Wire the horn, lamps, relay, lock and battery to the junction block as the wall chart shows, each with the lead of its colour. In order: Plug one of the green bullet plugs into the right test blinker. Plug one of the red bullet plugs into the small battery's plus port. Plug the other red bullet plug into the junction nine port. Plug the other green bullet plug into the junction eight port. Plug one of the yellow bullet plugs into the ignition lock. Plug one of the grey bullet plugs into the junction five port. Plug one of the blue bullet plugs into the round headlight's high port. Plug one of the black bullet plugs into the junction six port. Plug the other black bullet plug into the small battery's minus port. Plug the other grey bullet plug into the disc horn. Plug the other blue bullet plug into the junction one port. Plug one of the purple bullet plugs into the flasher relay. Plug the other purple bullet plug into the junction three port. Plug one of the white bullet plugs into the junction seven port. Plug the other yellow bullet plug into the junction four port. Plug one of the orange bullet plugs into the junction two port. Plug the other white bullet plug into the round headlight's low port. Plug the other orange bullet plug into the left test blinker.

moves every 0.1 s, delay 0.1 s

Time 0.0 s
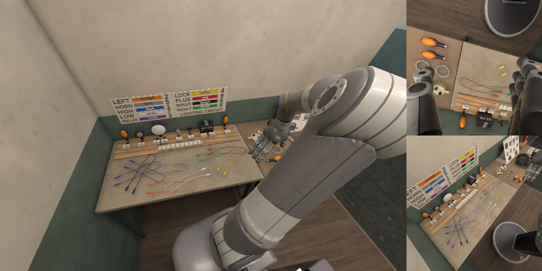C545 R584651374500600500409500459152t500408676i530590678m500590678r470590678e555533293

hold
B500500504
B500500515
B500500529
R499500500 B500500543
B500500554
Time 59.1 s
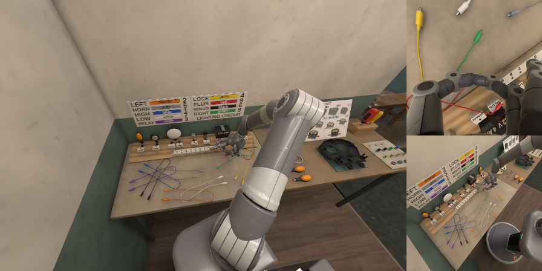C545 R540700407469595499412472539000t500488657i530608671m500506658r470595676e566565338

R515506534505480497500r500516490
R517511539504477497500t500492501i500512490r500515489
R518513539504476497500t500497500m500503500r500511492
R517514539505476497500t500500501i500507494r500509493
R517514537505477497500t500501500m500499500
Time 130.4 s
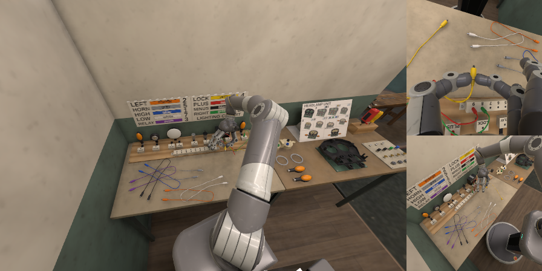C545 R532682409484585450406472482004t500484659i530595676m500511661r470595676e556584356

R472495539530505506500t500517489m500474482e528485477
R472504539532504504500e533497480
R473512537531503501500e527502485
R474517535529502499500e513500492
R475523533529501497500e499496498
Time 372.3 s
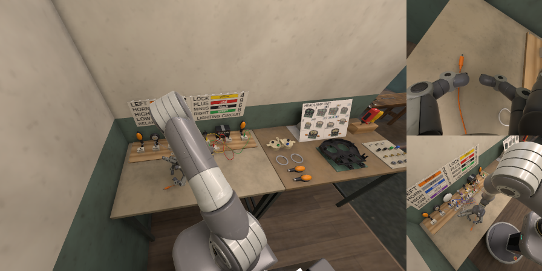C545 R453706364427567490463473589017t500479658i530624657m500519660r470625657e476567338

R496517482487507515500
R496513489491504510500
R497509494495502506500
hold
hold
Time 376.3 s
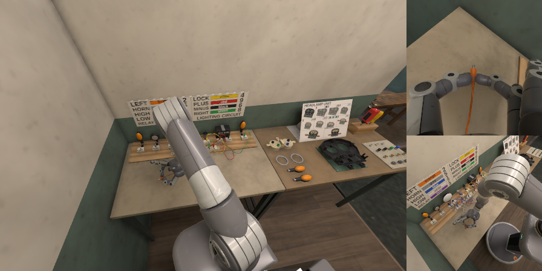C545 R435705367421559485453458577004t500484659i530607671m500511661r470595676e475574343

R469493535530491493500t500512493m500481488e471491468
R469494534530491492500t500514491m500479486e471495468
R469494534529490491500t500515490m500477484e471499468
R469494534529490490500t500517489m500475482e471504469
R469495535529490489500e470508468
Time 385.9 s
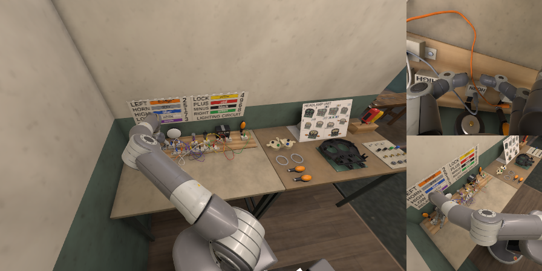C545 R419710418490599498409490460019t500478658i530624658m500520660r470625657e447602331

Rt500501500
hold
hold
hold
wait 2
R499499500
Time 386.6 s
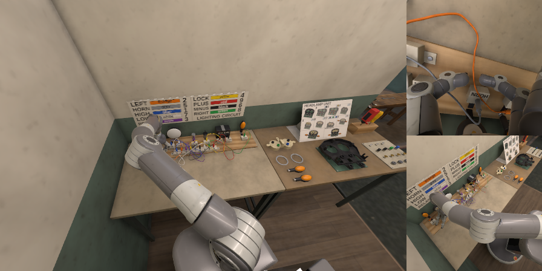C545 R420713418491599496409490460017t500479658i530624658m500519660r470625657e447605333

hold
hold
R500506500
R500511500500500501500
R501513500
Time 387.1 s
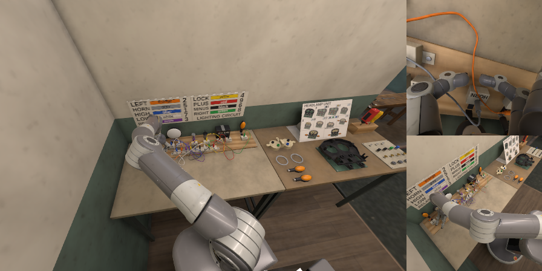C545 R420715418491599496409490460017t500479658i530624658m500519660r470625657e447605333

R501512500
R500509500
R500506500
R500504500
R500504500t500504500m500496500
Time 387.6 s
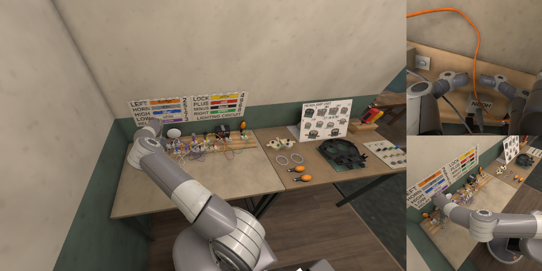C545 R420719418490599496409489460016t500479658i530624658m500519660r470625657e447609334

Rm500495500
Rm500495500
Rt500503501m500495500
Rm500495500
Rt500503501m500495500
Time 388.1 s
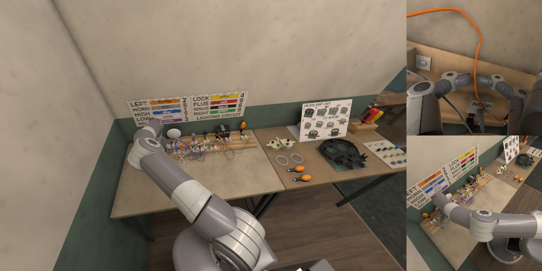C545 R420720419490599496409490460006t500483657i530624658m500513660r470625657e447609334

Rt500503501m500495500
Rt500503501m500495500
Rt500504501m500495500
Rt500504500m500494499
Rt500501499m500497498r500499501
Rt500503498i500499501m500493496r500496504
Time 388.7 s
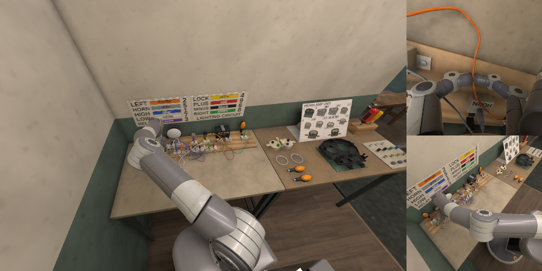C545 R420719419490599496409490460000t500486658i530624658m500508661r470625657e447609334

Rt500505498i500494505m500491495r500493506
R499501499t500505498i500490508r500493506
R499497499r500492506
R499492499i500492506r500492506
R500486500i500492505r500492506
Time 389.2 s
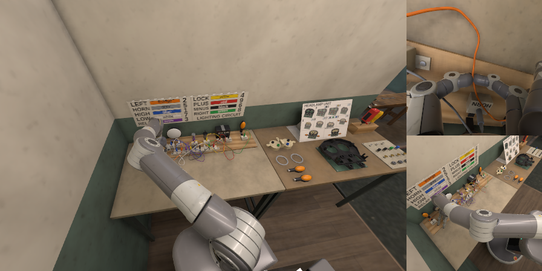C545 R420719418490599496409489460000t500486658i530616665m500507661r470617663e447608334

R501483500i500492505r500492505
R501482500i500492505r500492505
R500485500i500492505r500493504
R500488500i500492504r500492504
R500494500i500495503
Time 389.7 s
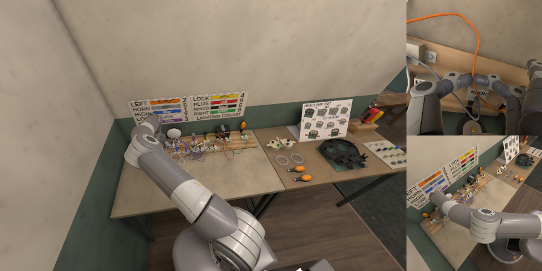C545 R420711418490599496409489460000t500486658i530604672m500507661r470606671e447603333

Ri500497501r500494503
Ri500497501r500494503
hold
R500500499i500497501
R499499496500499500500
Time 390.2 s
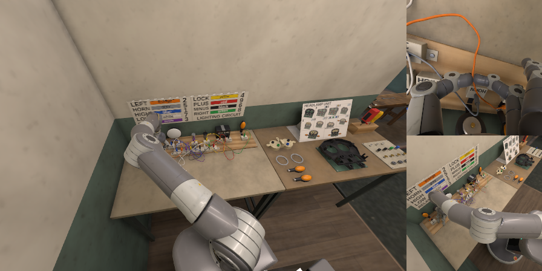C545 R420709418490599496409489460000t500486658i530597675m500507661r470596676e447602333

R498497491500498500500i500498501
R497495483500496500500e491492485
R496495477500494500500
R495495472500493499500
R495495468500493499500
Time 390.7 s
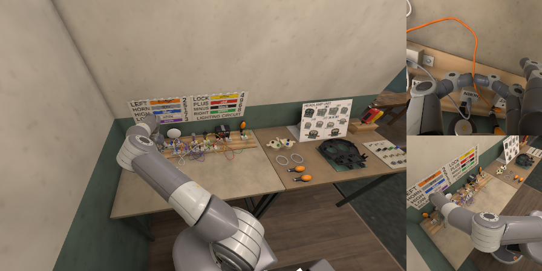C545 R419708411490599495412489454000t500486658i530595676m500507661r470595676e444598326

R497496466500492499500
R499498466500491500500
R501500467500490500500
R503501467500490499500
R505502467500489499500
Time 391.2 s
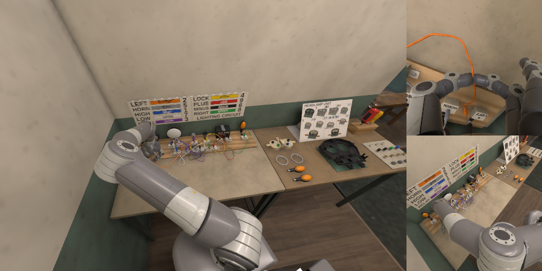C545 R417706393491599495421490440000t500486658i530594676m500507661r470595676e439589312

R507504468500489499500
R510506470500489499500
R513507470499488499500
R515506471499488500500
R518506473500487500500e499493484
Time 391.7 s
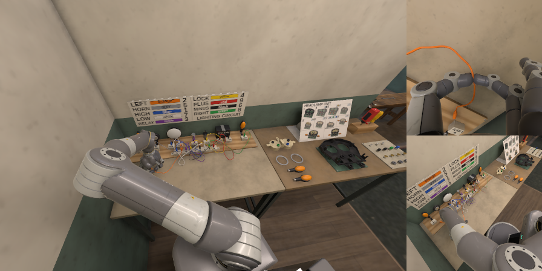C545 R422709375494600493436491424000t500486658i530594676m500507661r470595676e437583300

R521506475500487499500e499494485
R523506478500487499500e500494490
R525507481499486500500e501495494
R527507484499486500500e502496497
R529507486499487499500
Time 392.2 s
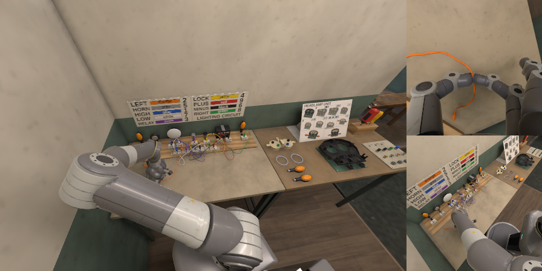C545 R434712362496600492457491410000t500486658i530594676m500507661r470595676e437579293

R530507488499487499500
R530507490500486500500
R530507492500486500500
R531506492499487500500
R529506494499488500500
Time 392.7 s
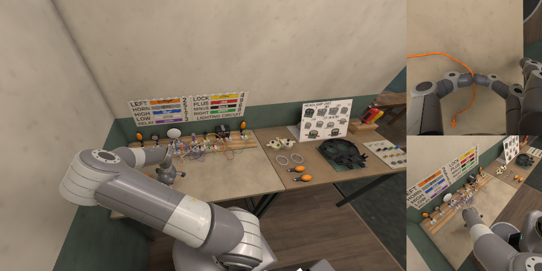C545 R451716355498600490483490402000t500486658i530594676m500507661r470595676e439577294

R522504496499491500500
R514503498500494500500
R507501499500497500500t500502499i500508496m500497497r500507496
Rt500497500i500517491m500505499r500517491
Rt500494500i500527483m500510499r500521487
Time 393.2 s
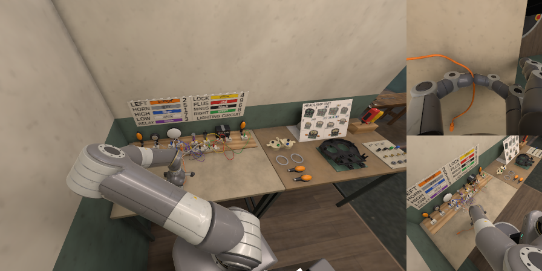C545 R461718353499599489498489401000t500486658i530596676m500507661r470596676e440576298

Rt500493500i500523484m500511499r500519487
Rt500494500m500508500r500514489
Rt500497500m500504500r500510492
hold
Rt500496500m500503500
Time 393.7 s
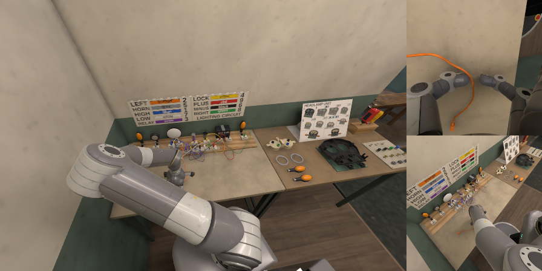C545 R461718353499599489498489401016t500479657i530624658m500519660r470622659e440576298

R500496500t500493500m500506500
R500491500
R500482500e503490491
R501473500
R501467500
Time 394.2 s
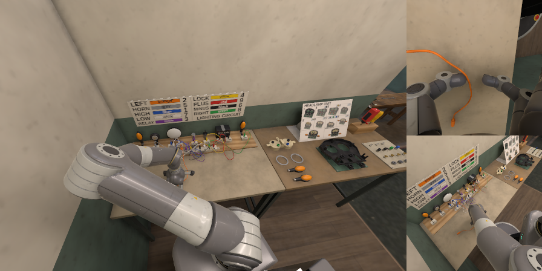C545 R461714353499599489498489401028t500473657i530624657m500525660r470624657e441574296

R501464500
R500469500
R500477500
R500488500
R500497500
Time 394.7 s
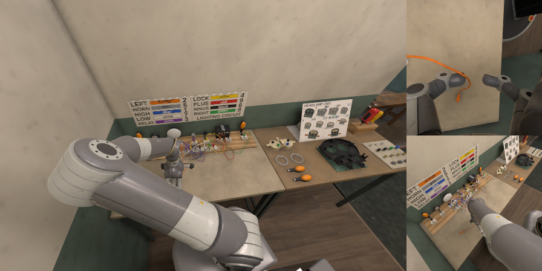C545 R461697353499599490498489401030t500472657i530624657m500525660r470625657e447562289

hold
R500500500
Rt500496500m500504500
R500500503t500490503m500513505
R500500506t500487510m500517513
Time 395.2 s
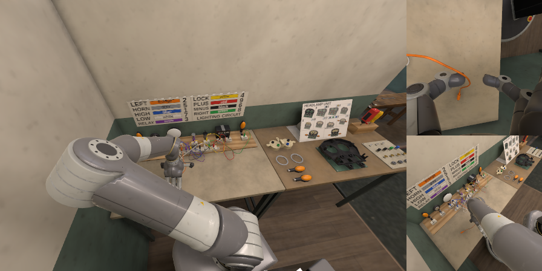C545 R461696353499599489498489401033t500471657i530624657m500527660r470625657e447562288

R500500509t500486512m500514511
R500500511
R501500511
R501500511
R500500509t500496502
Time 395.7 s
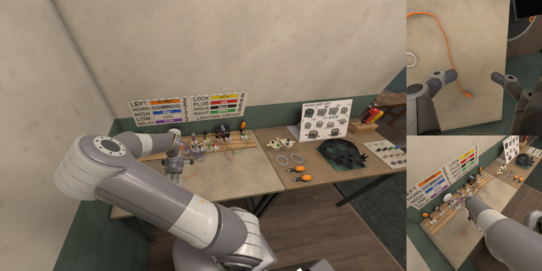C545 R461696359499599489498489401065t500455670i530624657m500543672r470625657e447563292

R500500507t500500499
Rt500502498
Rt500503498
hold
hold
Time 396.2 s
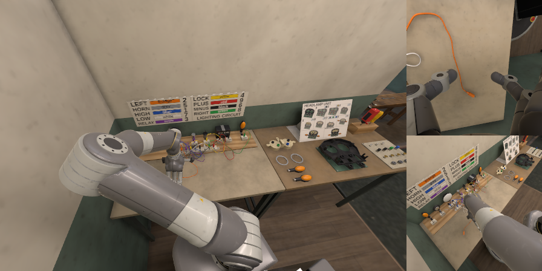C545 R461696361499599489498489401065t500455670i530624657m500543672r470625657e446565294

R498494501499505501500t500505495m500491488
R495490501496513503500t500512488m500487488e505496506
R491494502492523504500m500488491
R486502504488532505500t500508492m500490497
R483508505484536505500m500488500
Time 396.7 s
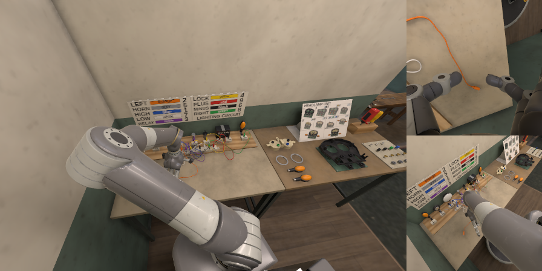C545 R458693362491598482473480406041t500466660i530624657m500530661r470625657e448563298

R482510505481537504500t500502499m500489499
R482511504480537503500t500502501m500495500
R482512504478536502500t500504502m500497500
R482512504476534500500t500506501
R482512505474533498500e514521540
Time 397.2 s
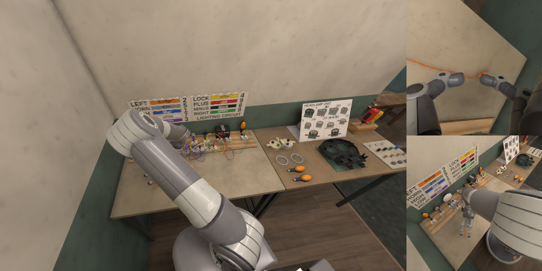C545 R447699364467586462423452459025t500471658i530624657m500520660r470625657e455569319

R482513504473532497500t500505500
R482513503472530496500t500505500
R482513504470528495500
R481514504469526494500t500501499i500499501m500497499r500499501
R483515502471522494500t500502500i500501499m500500499r500501500
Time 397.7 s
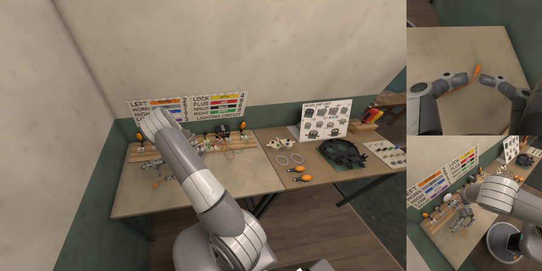C545 R436706365447565445415459534018t500478658i530624657m500519660r470625657e464582340

R485514500476517495500t500501499i500499500m500497499r500499501
R489512498483512496500t500502500i500501499m500501500r500500499
R493510497490507498500t500501500
R497506498r500503497
R499502499499501500500r500503497
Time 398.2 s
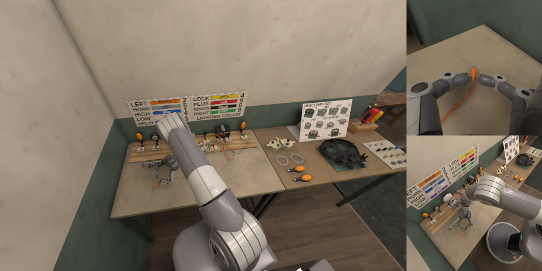C545 R430712365438550439425484564016t500479658i530625656m500518660r470620661e472595352

R500500500r500503497
Rr500503497
Rr500503497
Rr500503497
R497502499
R493507496r500503497
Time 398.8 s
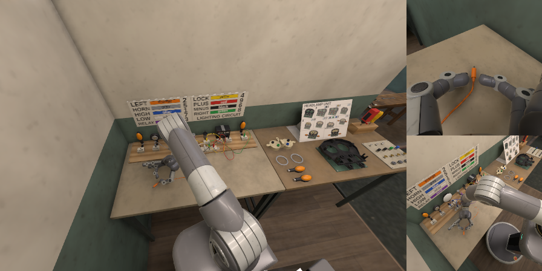C545 R430712365438550440425484564016t500479658i530625656m500518660r470618662e472595352

R490511493r500503497e491509497
R489514492500500501500r500503497e490512497
R492514494
R496511497r500505496
R499508499r500506495
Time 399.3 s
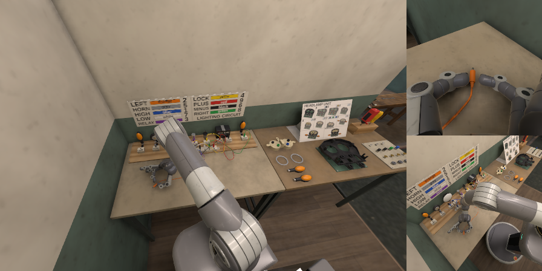C545 R425719362437549439425483564016t500479658i530625656m500518660r470615665e468600352

R499505500
R500504500t500505500m500496500r500507494
hold
Rt500505500m500495500
Rt500505500m500495500
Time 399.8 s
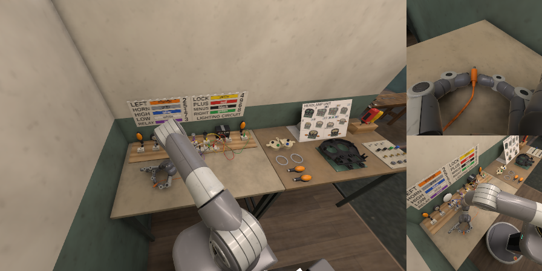C545 R425720361438549439425484564010t500481658i530625656m500515660r470623658e468602352

hold
R498503501t500504500m500495500
Rt500501500m500500501
Rt500505496i500497503m500491495r500498502
Rt500511493i500493506m500483489r500495505
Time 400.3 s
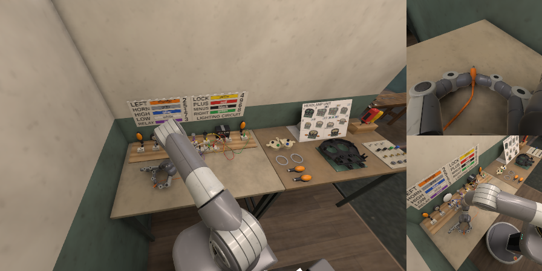C545 R425720362438550439425484564005t500484659i530625656m500512661r470625657e467602352

Rt500515490i500493506m500476483r500491508
R499501501i500492506r500491507
R499499501t500517489i500492506m500475483
R499494500i500492506r500492506
R500487499i500492505r500492506
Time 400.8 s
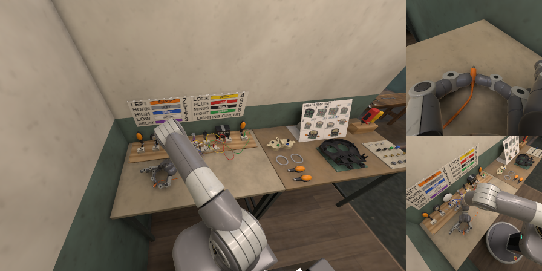C545 R425720362437549440425483564004t500484658i530614665m500511660r470617664e468602351

R501482499t500516490i500492505m500477484r500492505
R501480500t500512493i500492505m500482489r500492505
R500482500t500509495i500492505m500487493r500492505
R500488500t500508495i500492505m500488493r500492505
R500493500i500494503r500492504
